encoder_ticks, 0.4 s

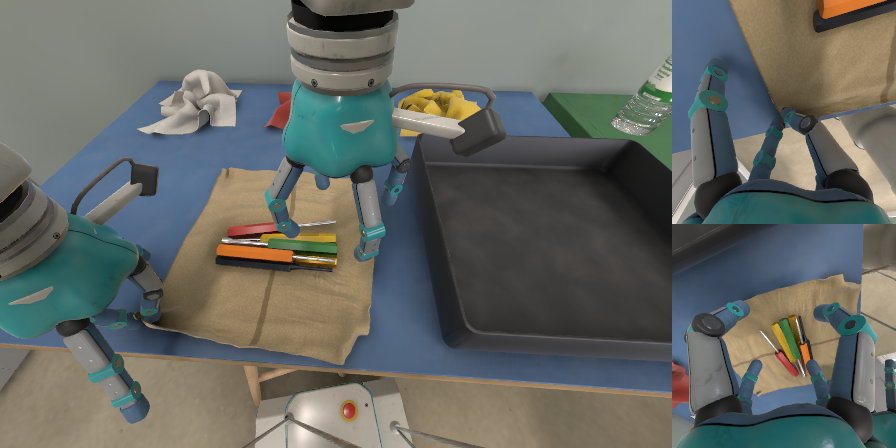R joints 74 27 -84 112 73 -83 -3, 316 -41 85, -1 -1 -100, -24 97 0, 90, tips 0 -54 123, 49 0 123, 0 50 124, -49 0 124. L joints 61 47 -92 129 -123 77 26, 265 168 23, -1 0 -100, 28 -96 0, 0, tips 0 6 126, 76 0 122, 0 -7 128, -84 0 118. Torso joints 491. Base. Head -9 52. Camera 151 -11 277, 61 -9 -79, -15 -99 0
2891,2351,1096,3323,2881,1109,2011,90,0,-54,123,49,0,123,0,50,124,-49,0,124,2737,2582,1004,3521,645,2919,2341,0,0,6,126,76,0,122,0,-7,128,-84,0,118,491,0,0,2048,1950,2636

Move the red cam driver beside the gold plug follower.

2907,2331,1085,3246,2899,1137,1798,62,0,-41,123,30,0,124,0,32,124,-30,0,124,2737,2582,1004,3521,645,2919,2341,0,0,-15,113,76,0,122,0,23,109,-84,0,118,491,0,0,2048,1950,2636
